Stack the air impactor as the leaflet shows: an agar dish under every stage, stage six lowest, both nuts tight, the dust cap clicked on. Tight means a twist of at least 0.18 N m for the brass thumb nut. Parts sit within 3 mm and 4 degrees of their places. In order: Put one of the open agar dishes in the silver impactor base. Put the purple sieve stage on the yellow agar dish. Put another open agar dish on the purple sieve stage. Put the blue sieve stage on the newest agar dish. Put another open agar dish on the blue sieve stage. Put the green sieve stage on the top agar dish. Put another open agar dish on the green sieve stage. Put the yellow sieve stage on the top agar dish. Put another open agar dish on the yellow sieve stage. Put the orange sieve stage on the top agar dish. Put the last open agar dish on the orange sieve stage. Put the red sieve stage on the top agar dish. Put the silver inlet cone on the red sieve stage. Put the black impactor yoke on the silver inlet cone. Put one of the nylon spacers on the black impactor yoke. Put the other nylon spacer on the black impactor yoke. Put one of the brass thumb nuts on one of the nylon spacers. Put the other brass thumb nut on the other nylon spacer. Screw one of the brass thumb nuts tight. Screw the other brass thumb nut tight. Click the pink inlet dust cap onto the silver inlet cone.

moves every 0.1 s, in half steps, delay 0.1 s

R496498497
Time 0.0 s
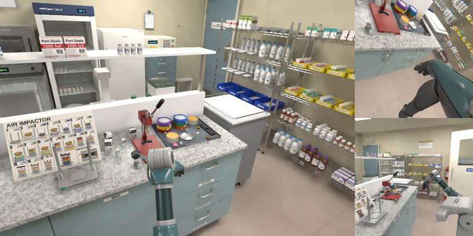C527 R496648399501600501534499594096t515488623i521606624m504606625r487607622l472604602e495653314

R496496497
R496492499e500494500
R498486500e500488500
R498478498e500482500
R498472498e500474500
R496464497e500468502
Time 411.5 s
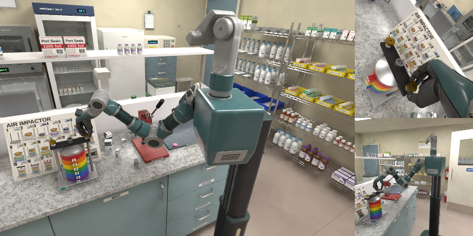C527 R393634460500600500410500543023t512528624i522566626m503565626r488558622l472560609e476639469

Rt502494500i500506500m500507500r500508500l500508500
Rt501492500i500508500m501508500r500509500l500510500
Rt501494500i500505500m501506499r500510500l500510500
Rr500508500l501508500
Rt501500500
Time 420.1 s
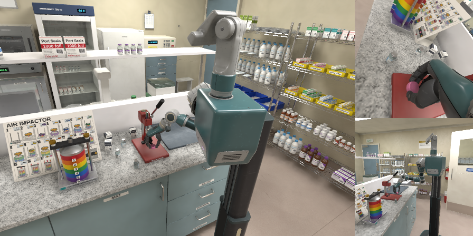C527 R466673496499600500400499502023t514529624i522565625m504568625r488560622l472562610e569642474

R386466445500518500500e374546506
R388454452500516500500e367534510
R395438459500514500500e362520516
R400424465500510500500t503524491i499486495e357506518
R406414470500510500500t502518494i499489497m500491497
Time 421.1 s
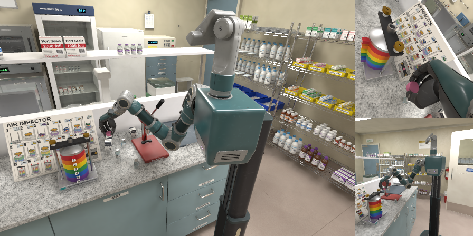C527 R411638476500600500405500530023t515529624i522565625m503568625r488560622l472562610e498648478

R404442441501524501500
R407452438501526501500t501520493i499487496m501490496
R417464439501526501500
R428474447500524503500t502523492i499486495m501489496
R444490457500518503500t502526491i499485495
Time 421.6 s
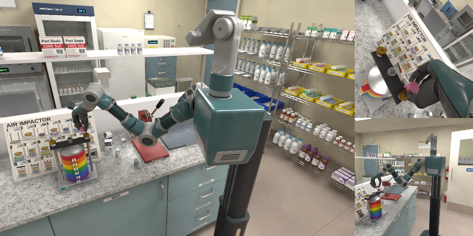C527 R385625460500600500415500553023t515528624i522565625m503568625r488560622l472562610e466632462

R459502468501514501500t503528490i499484495m501489496
R477512481
R491514489499504501500t501520494i499488497m501490497
Rt501518495i498489497m501491497
Rt501518494
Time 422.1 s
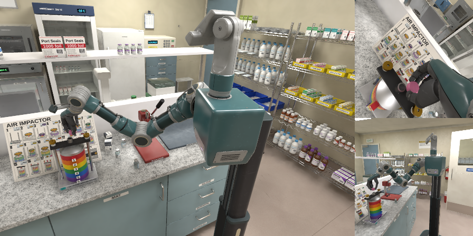C527 R378627455500600500419500559023t515529624i522565626m504568625r488560622l472562610e462629457

hold
hold
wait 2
R507498498
hold
hold
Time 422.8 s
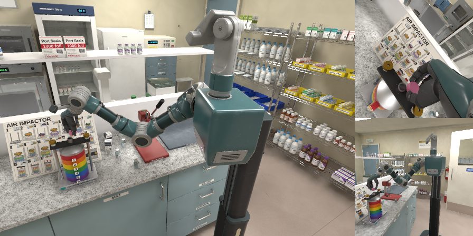C527 R378627455500600500419500559023t515528624i521565626m504568625r488560622l472562610e463630457

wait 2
R501500496
R500502492
R498502490
R497502489
R497502489
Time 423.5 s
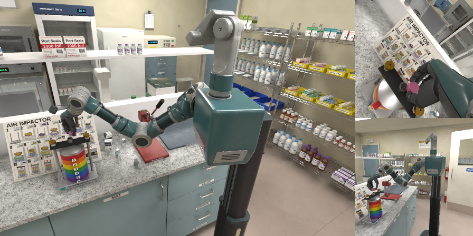C527 R378628454500600500419500559023t515528624i521565626m504568625r488560622l472562610e463630457

R497502489
R498500490
R498500490
R497502489
R497504489
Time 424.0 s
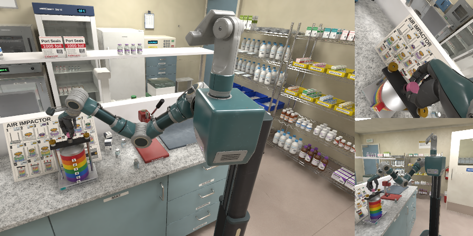C527 R376629452500600500419500559023t515528624i521565626m504568625r488560622l472562610e462629455

R500504492
R501506496
R503508497
R503510497
R503508497
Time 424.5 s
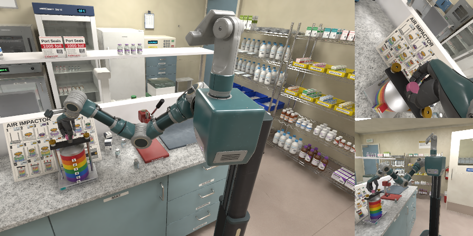C527 R376631450500600500419500559023t515528624i521565626m504568625r488560622l472562610e462630454

R503508497
R503508497
R503508497
R503508500
R503508500
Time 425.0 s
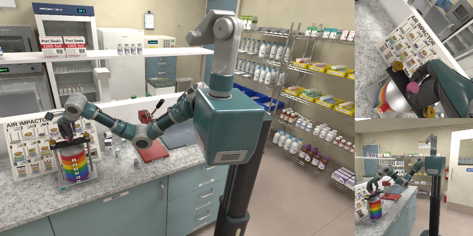C527 R376633450499600500419500559023t514528624i521565626m504568625r488560622l472562610e463631454

R504510499t502520494i500488496m501490496
R503512497501500499500t502523492i500486495
R503514497t502526491i499485495m501489496
R503514497t502528490
R504516499
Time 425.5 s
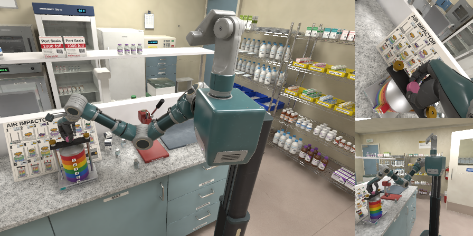C527 R375634450499600500419499559022t514528624i522563625m504567625r488560622l472562610e464631454

R504516499t503528490m500489496
R503518500
hold
hold
hold
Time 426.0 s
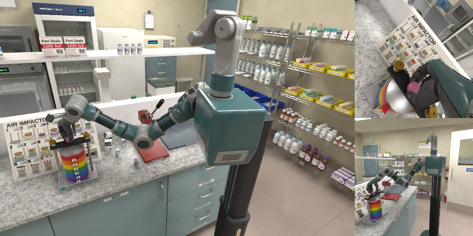C527 R375635450499600500419499559021t514528624i521563625m503567624r488560622l472562610e464632454

R506510500
R506504500
R506500500
R506496500
R506496500
hold
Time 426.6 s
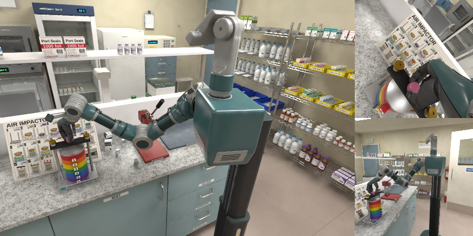C527 R375634450500600500419500559021t514528624i521562625m503567624r488560622l472562610e464631454

Rt502520493i500491497m501491497
Rt502518494i500492497
Rt501514496i500494498m501493498
Rt500505499i499498500m500498500
Rt499500500i499500500m500501500r500501500l500501500
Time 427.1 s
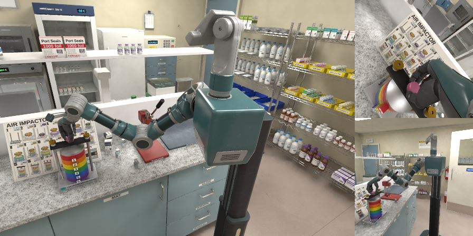C527 R376634450500600500419500559022t515528624i522563625m504567625r488560622l472562610e464632454

Rt500499500i499501500m500501500r500502500l500502500
R503498497t500499500i500501500m500502500r500503500l500503500
Rt500499500i500502500m500502500r500503500l500503500
Rt500494500i500507500m500506500r500507500l500507500
Rt500489500i500514500m500511500r500516500l499515500
Rt501485500i500517500m500515500l500517500
Rt501488500i500513500r500516500l501513500
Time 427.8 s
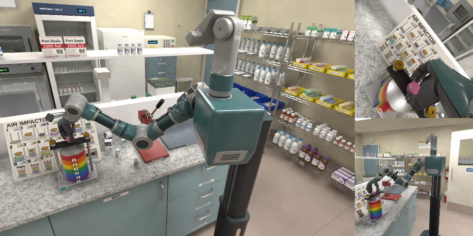C527 R376634450500600500419500559043t514519624i521575625m503578625r488573622l472575610e464631454

Rm501505500r500509500
Rm501500500l500505499
hold
Rm500499500
hold
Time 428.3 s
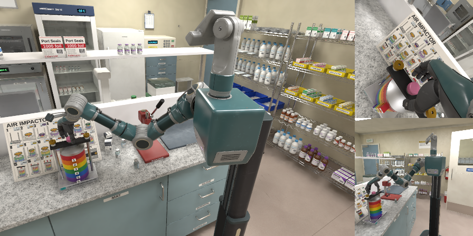C527 R376634450500600500419500559061t515509624i521584625m504585625r488585622l472587609e464631454

hold
R504496499
R503484497
R501468496500498500500
R501452490500492500500
R501444482500486500500
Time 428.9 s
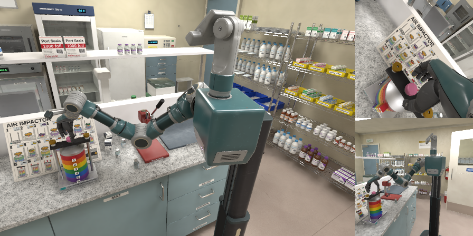C527 R376628449500600500418500557061t515509624i521584625m504584625r488585622l472587609e461629454

R498462470500480500500
R495492459500472500500
R496520441500460500500
R499534426500452500500
R506542419499454501500
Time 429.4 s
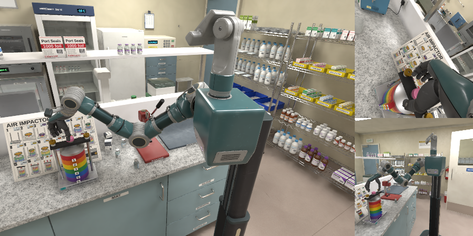C527 R374628437500600501404500529061t515509624i521584625m504584625r488585622l472587609e461629451

R514542422499466501500e517520503
R539526429499488501500e516516507
R560500438500510500500e510512504
R577476447500528500500e503504497
R579462459500536500500e493492499
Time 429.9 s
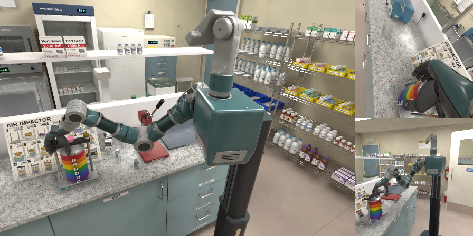C527 R383633421500600500402500521061t515509624i521584625m504584625r488585622l472587609e464633451

R560466472500530500500e490488496
R537478482500520500500e495496479
R522482486500514500500e509512442
R521480484500512500500e535530375
R525486488501510499500e543528366
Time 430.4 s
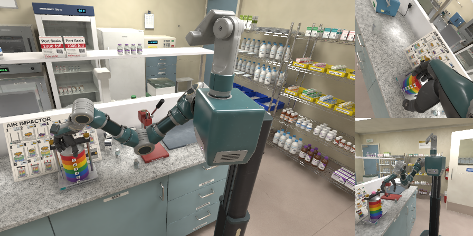C527 R394626415499600500409499541061t515509624i521584625m504584625r488585622l472587609e464633446

R528494491503510497500e531512419
R518494498501508499500
hold
hold
hold
